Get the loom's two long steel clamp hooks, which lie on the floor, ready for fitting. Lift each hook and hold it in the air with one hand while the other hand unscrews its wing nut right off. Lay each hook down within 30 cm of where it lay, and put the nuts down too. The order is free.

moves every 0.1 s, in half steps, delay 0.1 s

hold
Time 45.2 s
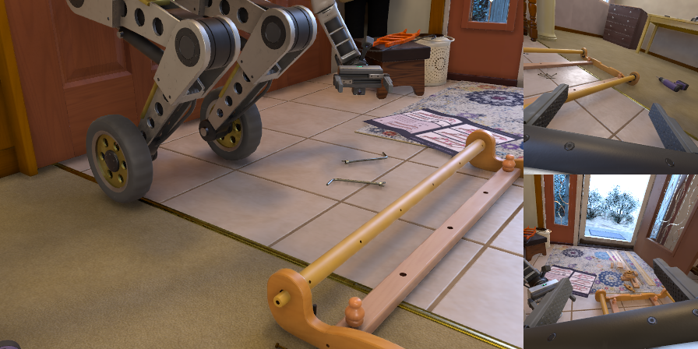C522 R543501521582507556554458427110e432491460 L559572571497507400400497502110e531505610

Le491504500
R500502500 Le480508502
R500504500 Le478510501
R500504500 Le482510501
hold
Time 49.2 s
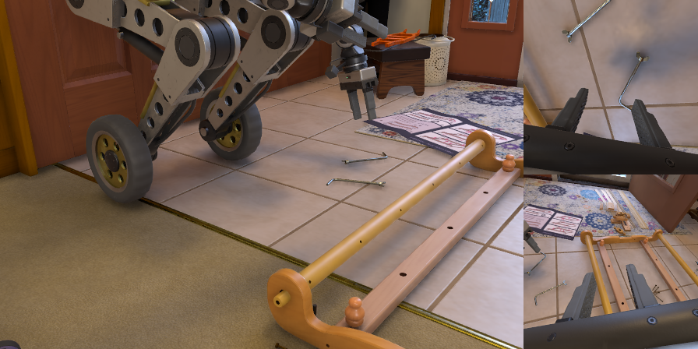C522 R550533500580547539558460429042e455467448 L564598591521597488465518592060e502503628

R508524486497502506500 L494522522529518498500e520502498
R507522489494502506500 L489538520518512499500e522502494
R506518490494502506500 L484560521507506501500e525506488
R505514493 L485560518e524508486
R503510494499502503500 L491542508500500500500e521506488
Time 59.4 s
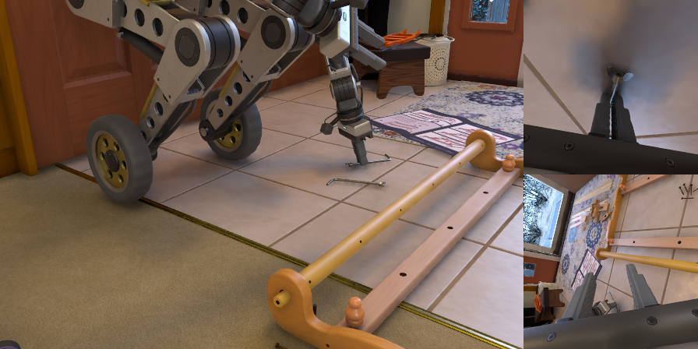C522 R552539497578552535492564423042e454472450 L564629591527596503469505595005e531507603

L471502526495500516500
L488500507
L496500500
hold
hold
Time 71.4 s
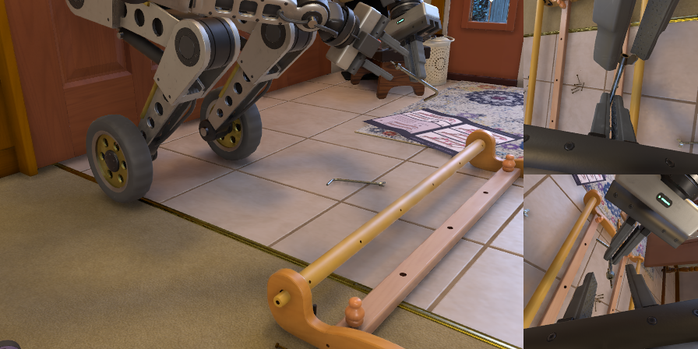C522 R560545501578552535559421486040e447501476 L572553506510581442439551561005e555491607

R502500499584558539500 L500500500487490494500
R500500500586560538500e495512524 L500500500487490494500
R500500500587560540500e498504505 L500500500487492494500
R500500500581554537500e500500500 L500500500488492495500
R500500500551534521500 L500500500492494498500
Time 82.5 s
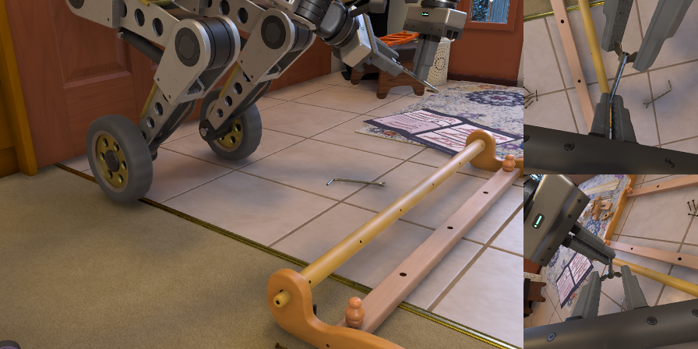C522 R560544501578553534513540409028e463475456 L572553506477597491460499591005e564482577

R500500500499498498500
hold
R500498500501500502512 L500500500
hold
hold
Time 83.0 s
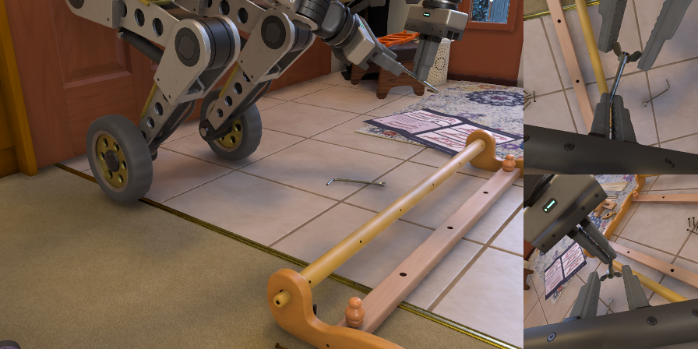C522 R560544500578553535515537409040e463475456 L572553506477597492460499592005e564482577

hold
R500500500505504502500
R500500500537524516500 L500500500495496498500
R500502500569546532500 L500500500491492496500e506500527
R500500500584558538500 L500500500487490494500
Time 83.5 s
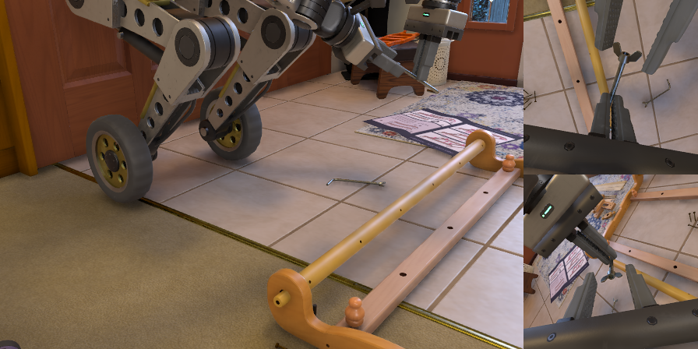C522 R560544501578552535501555416040e462476456 L572553506478597489458501591005e564482580

R500500500586560538500 L500500500487492494500
R500500500586558538500 L500500500488492495500
R500500500586558538500 L502498499488492495500
R500500500587558540500 L500500500487492494500
R500500500587558540500 L500500500487490494500
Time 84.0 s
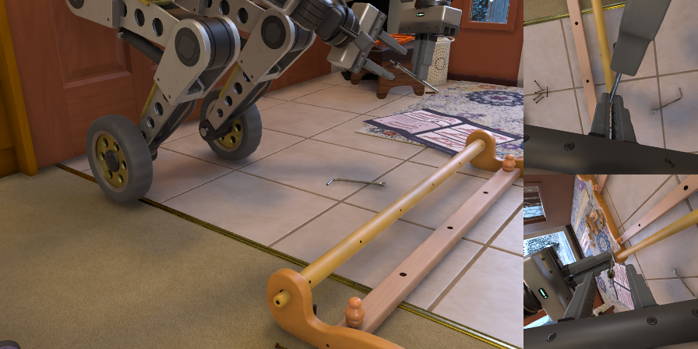C522 R560544501578552534446584494040e461478457 L572553506485596476452514586005e564483588

R500500500586558538500 L500500500485490495500
R498500501584558539500 L500500500485492495500
R500500500584558539500 L500500500488492495500
R499500498586558538500 L500500500488492495500
R499500498586558538500 L500500500487492494500
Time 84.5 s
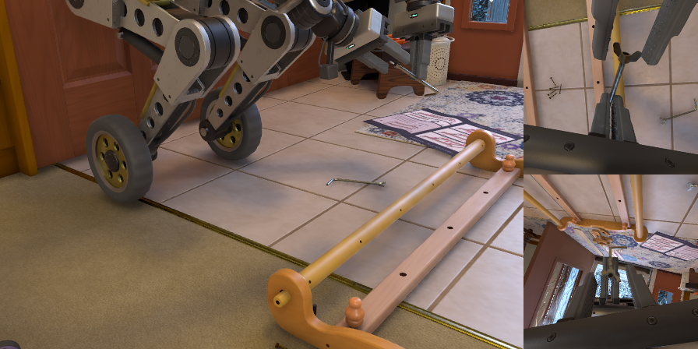C522 R560544501578552535445530578040e459480458 L572553506493593463446527579005e563485596

R500500500587558540500 L500500500487492494500
R501500502586558538500 L500500500487490494500
R500500500586558538500 L500500500487490494500
R500500500586556538500 L500500500487492494500
R500500500586556538500 L502498499488492495500
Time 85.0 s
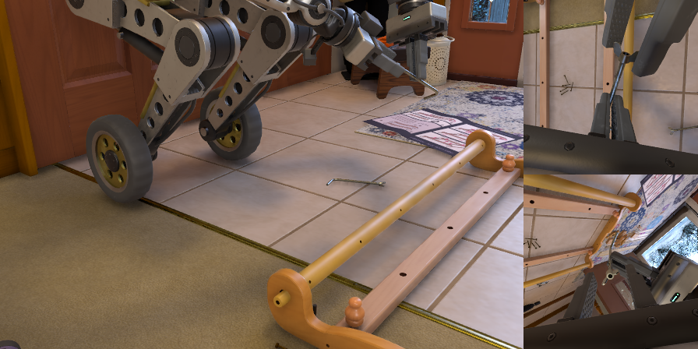C522 R560544501578552535499445584040e455485460 L572553506502588452441540571005e561487602

R500502500584558539500 L500500500488492495500
R500500500584558539500e474540531 L500500500487492494500
R501500502586558538500 L500500500485492495500
R500500500587558540500 L500500500487492494500
R500500500587558540500 L500500500487490494500e488508516
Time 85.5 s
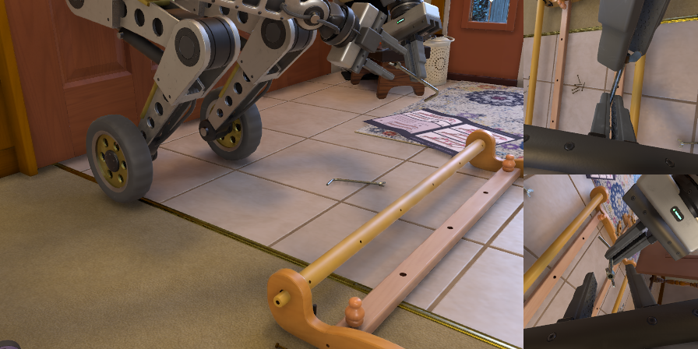C522 R560544501578552535554416506040e449495468 L572553506510581442439551561005e557489607

R500498500586558538500 L499498498487490494500
R500500500584558539500 L500500500488492495500
R500502500579556538500e492522534 L500500500488492495500
R500500500550536522500 L500500500
R500500500518512508500
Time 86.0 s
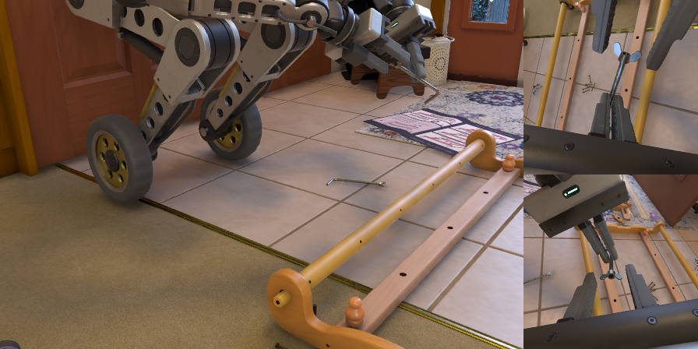C522 R560545501578553535557465426040e446502477 L572553506519574435437560550005e553492610

hold
R502500499500500500486
R500500500
hold
hold
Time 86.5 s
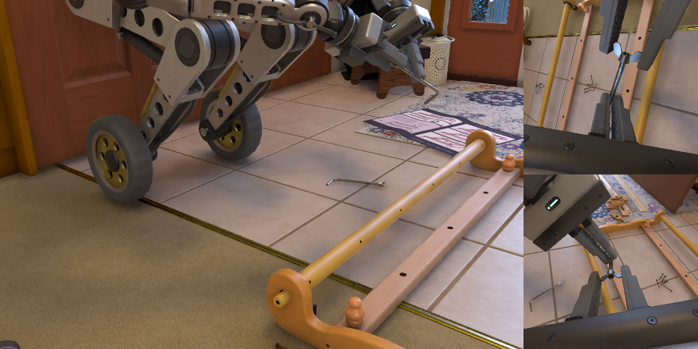C522 R560544501578552535556469423028e447501477 L572553506519573435437560549005e553492610

R500500500494496497497
R500500500462476482500 L500500500504502502500
R500500500431454468500 L500500500507506505500
R500500500416444462500 L500500500510508506500
R500500500414442462500 L500500500512508505500
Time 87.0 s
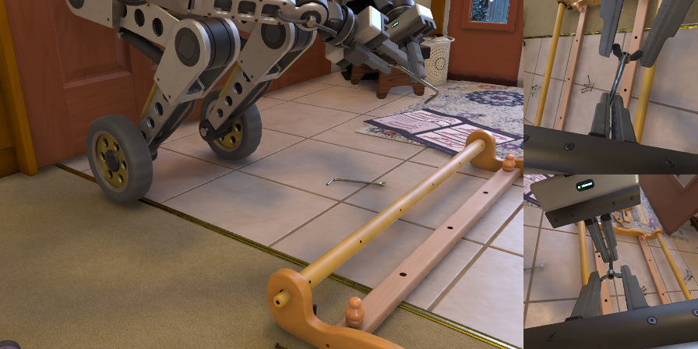C522 R560544501578552535562432462028e448498472 L572553506515577438438556555005e556490609

R500500500413440460500e517464458 L500500500512506505500
R500498500413440460500 L500500500510506506500
R500498500414442462500 L500500500510506506500
R500498500414442462500 L500500500512508505500
R499500498414442462500 L500500500512508505500
